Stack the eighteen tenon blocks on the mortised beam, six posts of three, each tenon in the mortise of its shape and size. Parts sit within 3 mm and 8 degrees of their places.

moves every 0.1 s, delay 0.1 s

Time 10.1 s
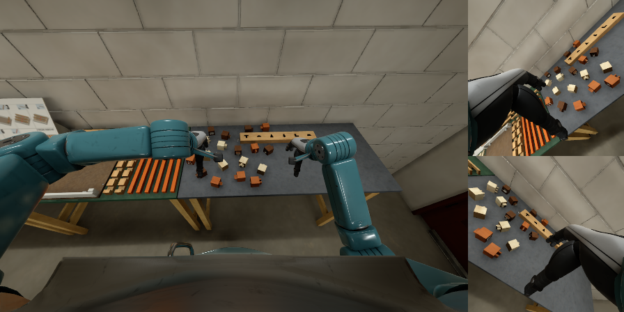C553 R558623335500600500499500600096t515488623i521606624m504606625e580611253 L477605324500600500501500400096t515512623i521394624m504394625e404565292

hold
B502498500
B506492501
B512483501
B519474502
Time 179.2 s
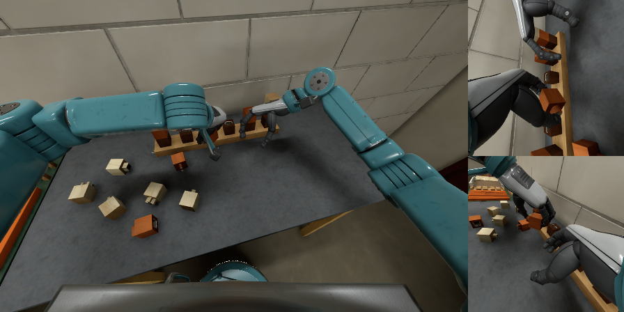C553 R517592334470585456417499556059t515510625i522583625m504584626e592577288 L484592331460588525447500415049t515488625i521425625m504423625e419554298

L511541476502498504500e520522501
L506533486501500502500
L503524494
L501515498
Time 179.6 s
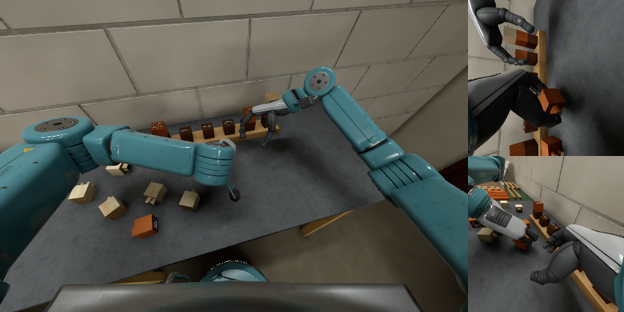C553 R517592334470585456417499556059t515510625i522583625m504584626e592577288 L488606322455585526449500414049t515488625i521425625m504423625e424561298

L500508500
hold
L500501500
hold
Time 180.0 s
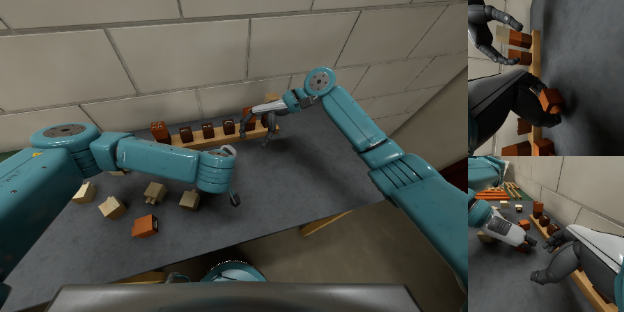C553 R518592334470585456417499556059t515510625i522583625m504584626e592577288 L488611322455585526449500414049t515488625i521425625m504423625e424563297

L500500500
Lt501484498i500509498m500507499
Lt500494500i500503500m500502500
L500499500t500501500i500499500m500499500
Lt500501500i500499500m500499500
L500499500t500501500i500498500m500498500
L500499500t500502500i500498500m500498500
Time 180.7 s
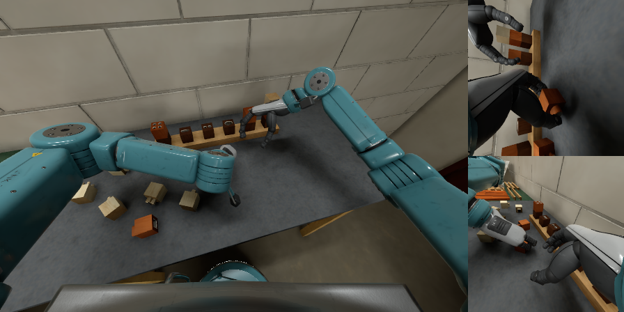C553 R518592334470585456417499556059t515510625i522583625m504584626e592577288 L488610322455585526449500414054t515491625i521423625m504421625e424563297

L501497500t500505500i500493500m500494500
L504490498t500507500i500488500m500492500
R498501500 L506482494500501500500t500504500i500491500
R491502500499500500500 L501478485498508497500t500500499
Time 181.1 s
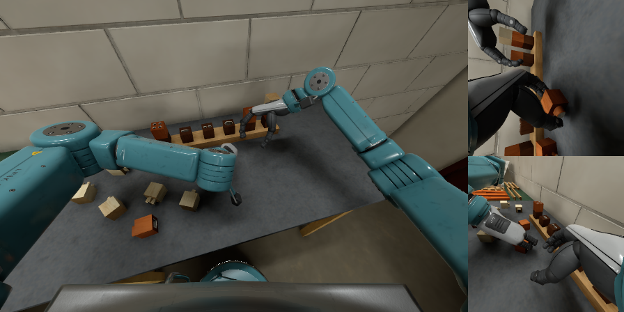C553 R517592334470585456417499556059t515510625i522583625m504584626e592577288 L489608321455585526449500414066t515496625i521415626m504415625e425562297

R481504500498499501500 L493477478494516493500t500498500
R466507500495497503500 L484483477490524490500e444486483
R457510499493496504500 L482490479488528489500t500496500i500502500m500503500e434486473
R456514497494496504500 L484494483489526490500t500495500i500504500m500505500
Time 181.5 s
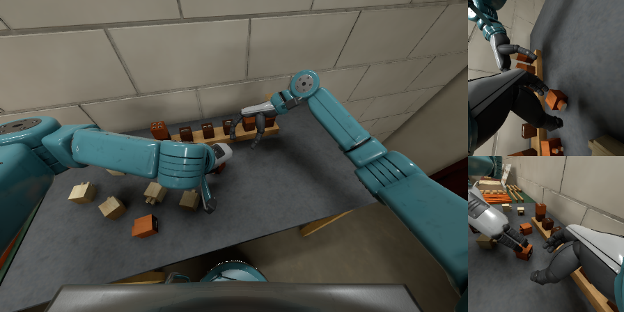C553 R505595333469580449415500553059t515510625i522583625m504584626e582578292 L485599312475593527424499435067t515494625i521412626m504413625e406556291

R462515495495497503500 L487495487490522492500m500505500
R475513495497499502500 L491497491492516495500t500495500i500504500m500505500
R486509496499500501500 L495498495494510496500t500495500i500504500
R494505497 L498499498497505498500t500497500i500502500m500501500
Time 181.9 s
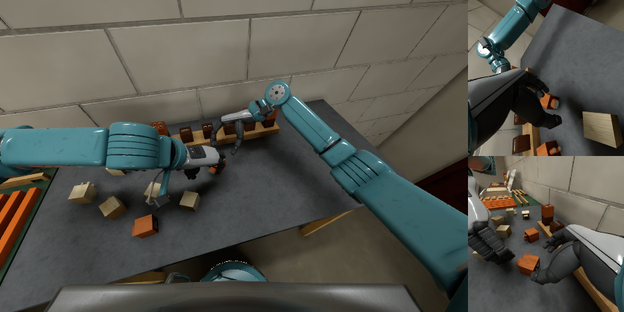C553 R493600332468577445414500550059t515510625i522583625m504584626e573579293 L482598307488597521411499454057t515489624i521417626m504418625e394553283

R498502499 Lt500491499i500506499m500503499
Lt500499500i500501500m500501500
Lt500492499i500506499m500504499
Lt500503500i500499500m500499500
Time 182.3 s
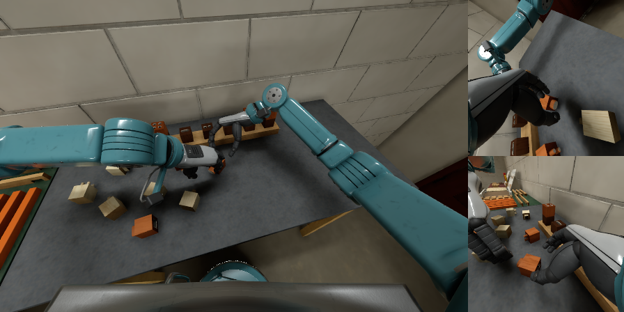C553 R492601331468577445414500550059t515510625i522583625m504584626e572580292 L482598307490597520410500456045t516482624i521422625m504422625e392553282

Li500499500
hold
hold
R498507496t500503500i500497500m500497500 L495500495498505499500
R496514492t500505500i500495500m500495500 L490500490495510498500
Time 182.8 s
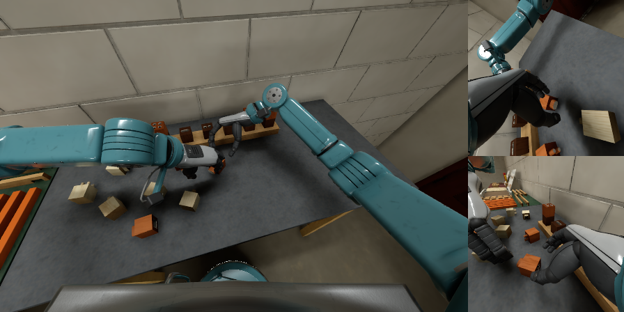C553 R492601331468577445414500550059t515510625i522583625m504584626e572580292 L482598307490598520410500457051t515486624i521420625m504420625e392553282

R494518488t500505500m500495500 L486499487490517497500
R494519488t500505500i500495500m500494500 L485498486487523497500
R494517490t500504500i500495500m500494500 L485497486485528497500
R496513492t500504500i500495500m500494500 L485498487483530499500
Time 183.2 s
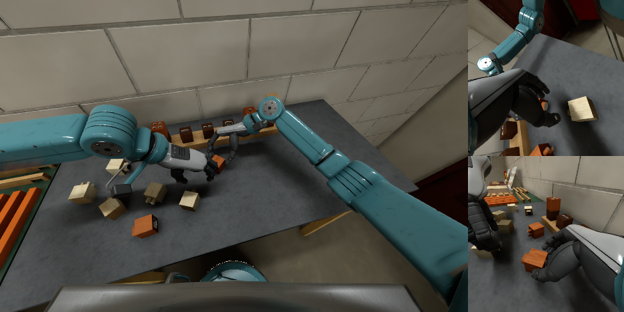C553 R490609326468577445414500550047t515515625i522577625m504578626e573584289 L476598301498600507401499484051t515486624i521420625m504420625e385550275

R498507495t500504500i500495500m500494500 L486498487482531501500
Rt500504500i500495500m500494500 L487498486482531502500
R500500500t500504500i500495500m500494500 L488498485482531504500
Rt500500499i500495500m500499500 L488499485483532506500
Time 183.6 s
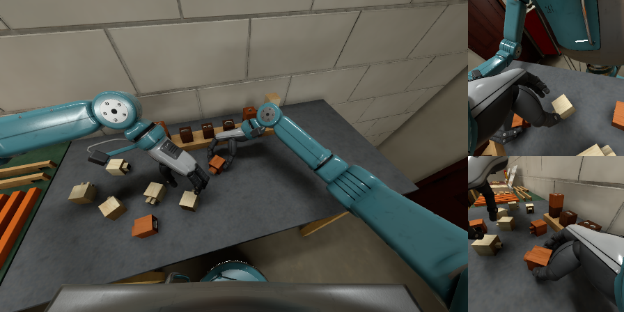C553 R489611325468577445414500550038t515519625i522572626m504571626e573587287 L470597294495598483404499528051t515486624i521420625m504420625e387550277

R500496500t501510498i499495499m500497498 L488500485484532509500e529501526
R500492500t501520495i499490497m500494497 L487501484485532511500e531500525
R500486501t502529493i499485496m501491497 L486502483487532513500e532502523
R500483501t502527493i499485495 L486503481488531514500e532504520
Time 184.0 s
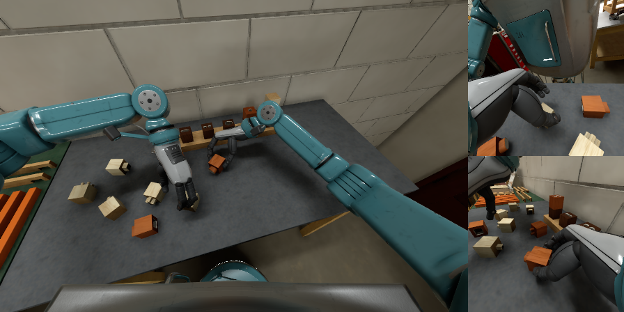C553 R489609325468577445414500550035t515520624i521570625m504570625e573586288 L464596287472591469427500568051t515486624i521420625m504420625e398551287

R500483500i500484495m501490497 L485505481490529514500e528500516
R500486499 L484506482493526513500e523493513
R500492500m500490497 L485507484496519510500e514489509
L487507487497511506500e505491504
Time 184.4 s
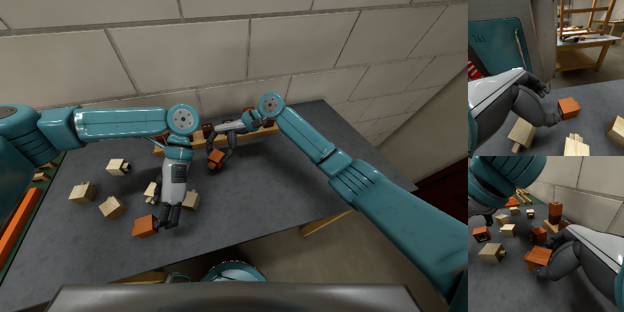C553 R489603325468577445414500550034t515521624i522570625m505570625e573584290 L456598279444579475459500591051t515486624i521420625m504420625e409551294

L492505493e501494501
L497502497500501501500
R500500499
hold
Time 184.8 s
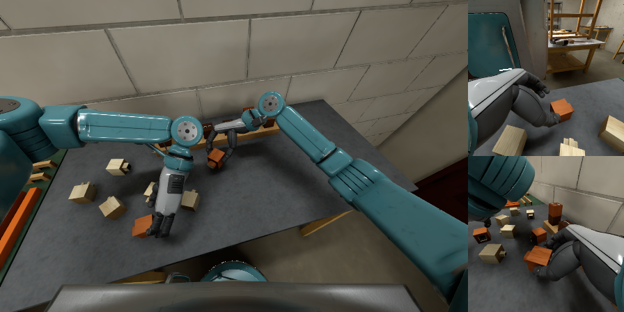C553 R489602325468577445414500550034t515521624i522570625m504570625e573584290 L453600276440577478465500594051t515486624i521420625m504420625e411548295

R500499501501499500500
R501492506504497498500
R502483512508495496500
R503479517516492492500
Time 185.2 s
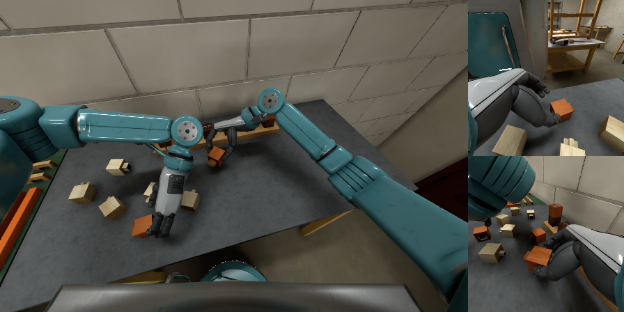C553 R489600326471580447412500548034t515521624i522570625m504570625e573582291 L453600277440577478465500594051t515486624i521420625m504420625e411548295

R503478519523488489500
R503480519528485488500
R503482519531484489500
R504485518533484491500
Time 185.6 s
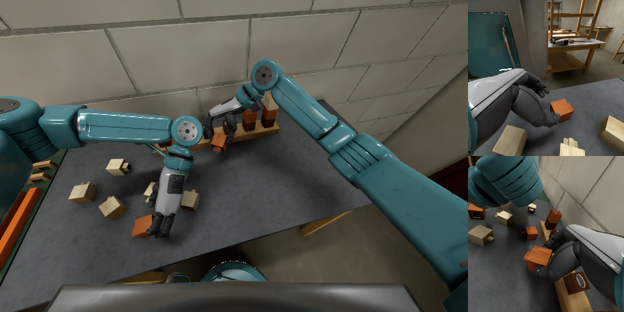C553 R491592335491596475405499531034t515521624i522570625m504570625e570571297 L453600277440577478465500594051t515486624i521420625m504420625e411548295

R504487518533484493500
R505490517533484495500e513491502
R505491517534483497500
R507494518534484499500
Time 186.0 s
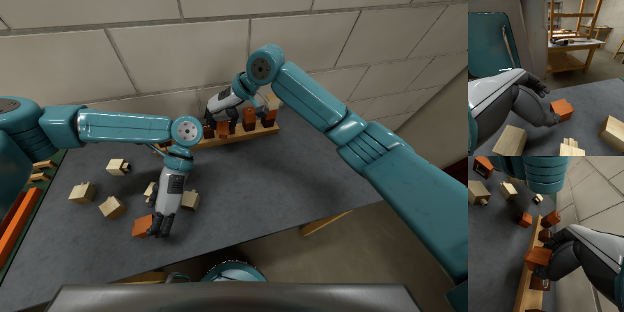C553 R494587346500596529400499503034t515521624i522570625m504570625e575565299 L453600276440577478465500594051t515486624i521420625m504420625e411548295

R507496518533484501500
R508499519531485502500
R508501519528486503500
R506505516520490503500
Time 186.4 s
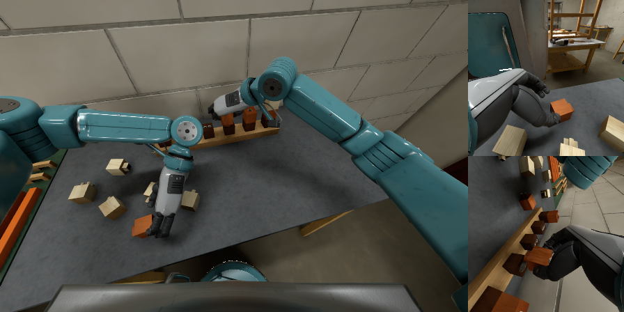C553 R496585356487573567402500481034t515521624i522570625m504570625e583570295 L453600277440577478465500594051t515486624i521420625m504420625e411548295

R504509512511494503500
R502508507505498502500t503527493
R501506503
hold
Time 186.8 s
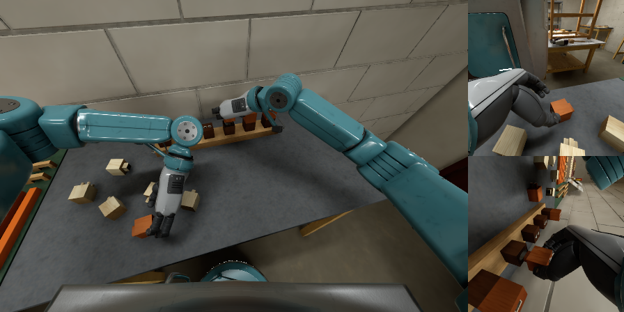C553 R497588359482565574403500476034t515521624i522570625m504570625e586573293 L453600277440577478465500594051t515486624i521420625m504420625e411548295

hold
hold
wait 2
R499502500500499499500
R499504500500499498500
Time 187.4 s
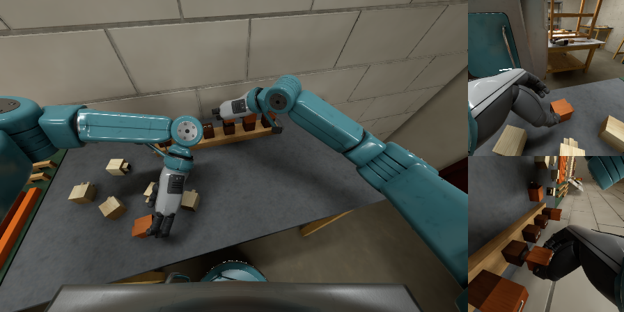C553 R497588359482565574403500476034t516521624i522570625m504570625e586573293 L453600277440577478465500594051t515486624i521420625m504420625e411548295

R500505500
R500505500
R500507500
R500508500
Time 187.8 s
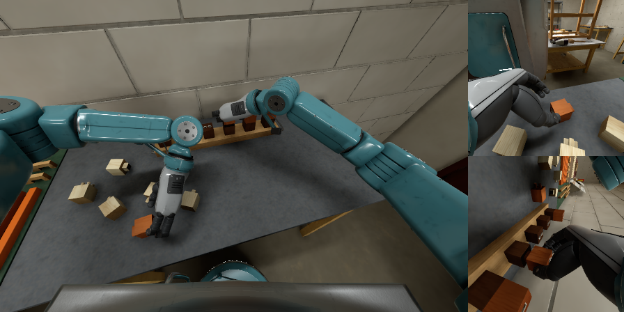C553 R497590359482565574403501475034t516521624i522570625m504570625e585573293 L453600277440577478465500594051t515486624i521420625m504420625e411548295

R500508500
R500507500
hold
hold
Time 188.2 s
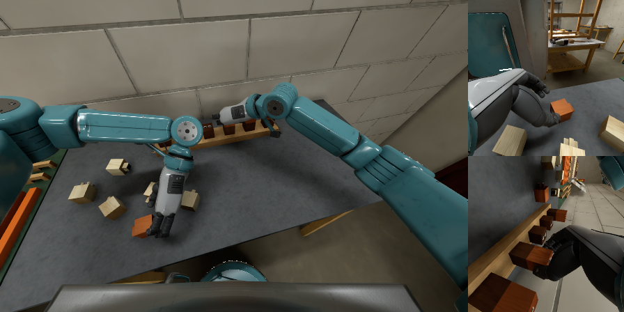C553 R497593359482565574403501475034t515521624i522570625m504570625e585575292 L453600277440577478465499594051t515486624i521420625m504420625e411548295

Rt502520495i499488497m500493498 L496507499
Rt501507499i500496499m500498499 L491514497
Rt500499500i500501500m500501500 L488518495
R500501499t500499500i500501500m500501500 L488518495t500497500i500503500m500502500
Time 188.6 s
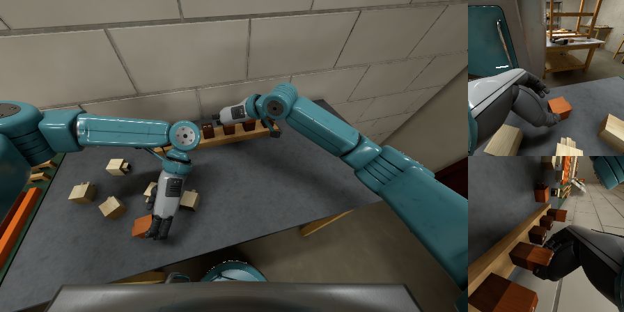C553 R497593359482565574403501475037t515519624i522571625m504571625e585575292 L450605275440577478465500594051t515486624i521420625m504420625e408551294

Rt500499500i500502500m500502500 L489516496t500495500i500505500m500505500
R500499499t501498500i500502500m500502500 L491512497
R501492494t501495500i500506500m500506500 L495507499t500496500i500505500m500504500
R503485486t501494500i500507500m500508500 Lt500497500i500505500m500504500
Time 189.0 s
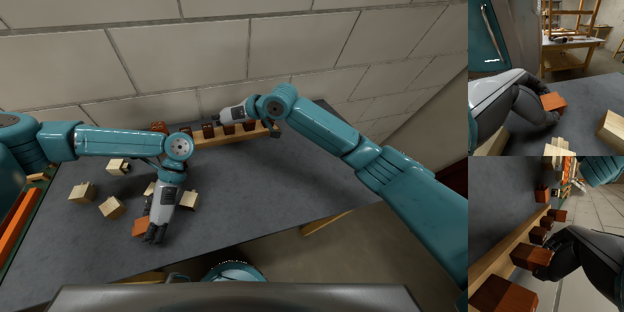C553 R497593359482566573403501475041t515517624i522573625m504573625e585575292 L447610274440577478465500594042t516482624i521425625m504424625e406553292

R506482472495504499500t500496500m500506500 Lt499497500m500504500
R508483461488509498500t500499500 Lt499497500i500499500m500504500
R508489459480515498500i499501500 Lt500502500i500499500m500504500
R507496461474520498500t500499500i499503500m500502500 L500499500t501492499i500506499m500502500
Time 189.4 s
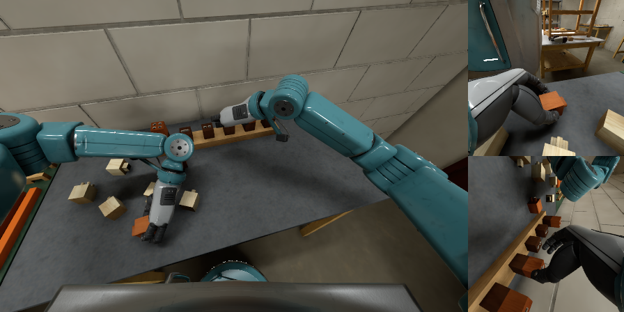C553 R500586346490574567401501484052t516513624i522579625m504580625e589573292 L447610274440577478465500594038t515480624i521427625m504428625e406553292

R506500465471521499500t500497500i500505500m500504500 L500496500t501482496i499513497m500505498
R506502467471521502500i500504500m500504500 L500492500t502472493i499517496m500507498
R507504468471522504500 L501487500t502475493m500507497
R507506469472521506500 L501483500t502474493i500517496m500509498
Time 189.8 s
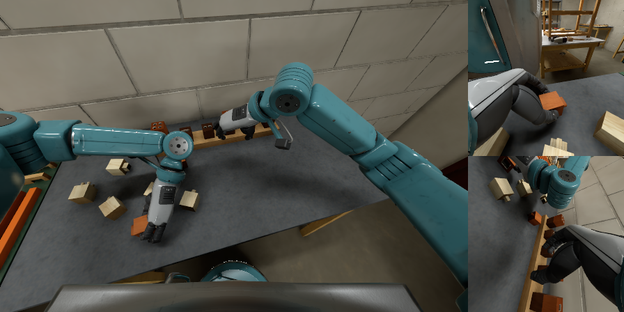C553 R504588328505596527402500518058t516511624i521583625m504583625e586573293 L447607274440577478465500594035t515478624i521429625m504428625e405552292

R507506471474519507500 L500483500t502475493
R508506473478517508500 L499487500e499490501
R507505477484513506500 L500493500m500509497
R505504482490508504500 L500497500
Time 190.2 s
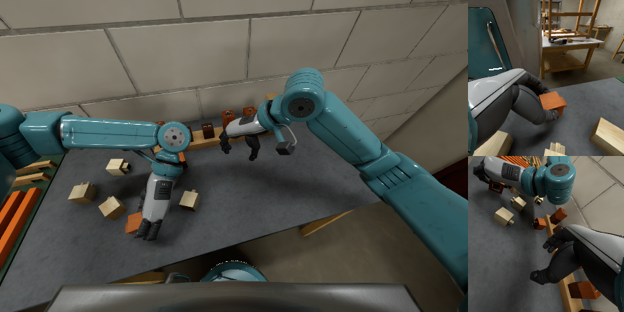C553 R507590315497600496409500542058t516510624i521583625m504584625e589578288 L447601274440577478465499594035t515478624i522429625m504429625e404548292

R502502490495504502500
hold
hold
hold
hold
